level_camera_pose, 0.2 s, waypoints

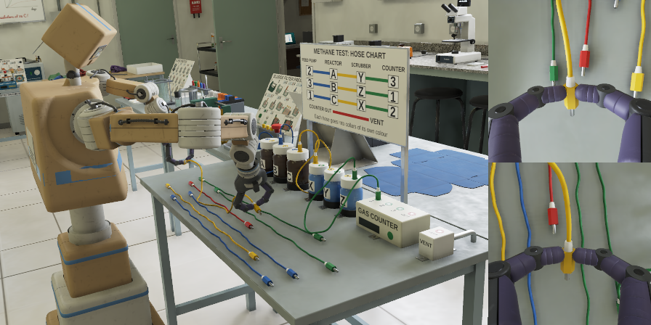R -5 549 1431, 8 88 47, 91 -25 32, 7, tips 0 -13 131, 0 11 131. L -259 550 1943, 42 88 -23, -81 25 -53, 7, tips 0 13 130, 0 -10 131. Base. Camera 629, -2 28 96, 100 7 0
R499637608508588547591475532007t500500500i500500500 L435638736542588477419525447007t500500500i500500500 B500500500

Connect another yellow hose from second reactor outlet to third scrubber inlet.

R499629616514569571591463518000t500518488i500474480 L443629729564569466429536439000t500487492i500520486
